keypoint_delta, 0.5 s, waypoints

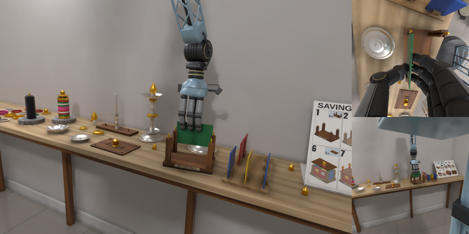R 73 221 820, -3 99 -11, -26 -12 -96, 0, tips 0 -13 175, 30 9 177, 0 10 178, -30 9 177. Base. Camera 363, 1 23 97, 100 -6 0

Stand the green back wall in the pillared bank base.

R500540500500501500500501500t500511495i500495499m500493497r500494498
